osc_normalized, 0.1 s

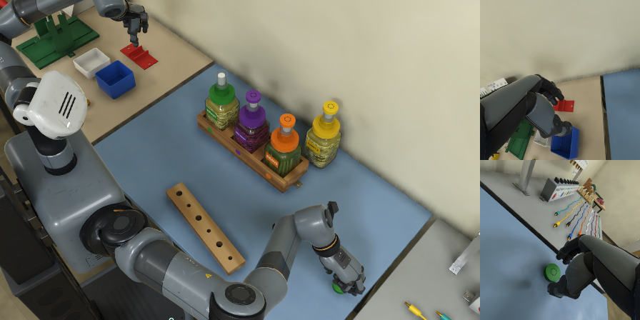R 504 -475 43, -1 0 -100, 27 -96 0, 52, tips 17 13 123, 27 81 125, 6 81 125, -13 40 66. L 442 411 252, 1 0 -100, -71 -71 -1, 48, tips 17 -14 124, 26 -78 125, 6 -79 125, -13 -40 66. Base. Camera -1 -706 1207, 35 47 -81, 81 -58 1

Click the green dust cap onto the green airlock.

[0.007, -0.012, -0.032, 0.000, 0.000, 0.000, -0.08, 0.000, 0.000, 0.000, 0.000, 0.000, 0.000, 0.000, 0.000, 0.000, 0.000, 0.000, 0.000, 0.000, 0.000, 0.000, 0.000, 0.000, 0.000, 0.01, 0.000, 0.000, 0.000, 0.000, 0.000, 0.000, 0.000, 0.000, 0.000, 0.000, 0.000, 0.000, 0.000, 0.000, 0.000]
